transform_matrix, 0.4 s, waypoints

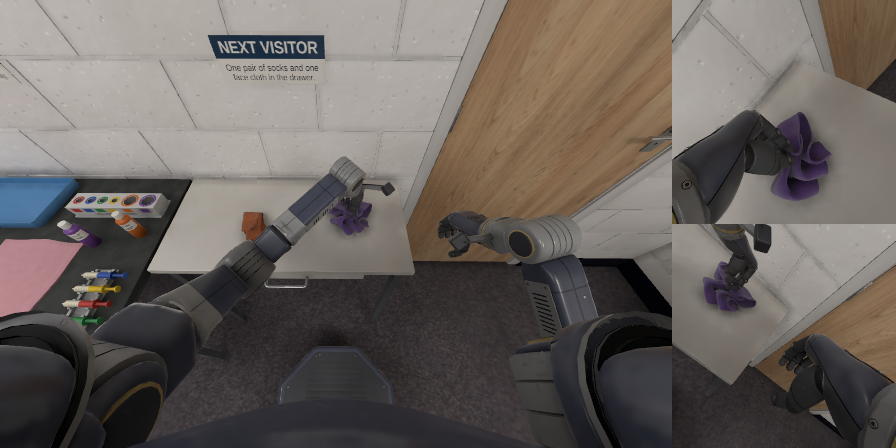R 397 -287 954, 0 0 -100, 99 10 0, 39, tips 15 20 124, 21 74 125, 4 74 125, -13 74 122, -27 77 109. L 579 -64 866, -14 3 -99, -96 26 14, 0, tips 15 -37 126, 22 -52 126, 3 -51 127, -13 -48 122, -28 -50 109. Base. Head 0 55. Camera 105 -1 1460, 57 0 -82, 0 -100 0
right matrix: -0.103 0.995 -0.003 0.397 0.995 0.103 0.002 -0.287 0.003 -0.003 -1.000 0.954; gripper: 0.039; thumb: 0.015 0.020 0.124; index: 0.021 0.074 0.125; middle: 0.004 0.074 0.125; ring: -0.013 0.074 0.122; little: -0.027 0.077 0.109
left matrix: -0.258 -0.956 -0.139 0.579 -0.966 0.257 0.030 -0.064 0.007 0.142 -0.990 0.866; gripper: 0.000; thumb: 0.015 -0.037 0.126; index: 0.022 -0.052 0.126; middle: 0.003 -0.051 0.127; ring: -0.013 -0.048 0.122; little: -0.028 -0.050 0.109
base: 0.000 0.000 0.000
head: 0.001 0.961

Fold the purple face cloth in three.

right matrix: -0.103 0.995 -0.002 0.397 0.995 0.103 0.001 -0.286 0.001 -0.002 -1.000 0.954; thumb: 0.015 0.019 0.124
left matrix: -0.259 -0.956 -0.139 0.586 -0.966 0.258 0.029 -0.064 0.008 0.141 -0.990 0.891; thumb: 0.019 -0.072 0.109; index: 0.019 -0.032 0.117; middle: 0.004 -0.042 0.122; little: -0.027 -0.048 0.109
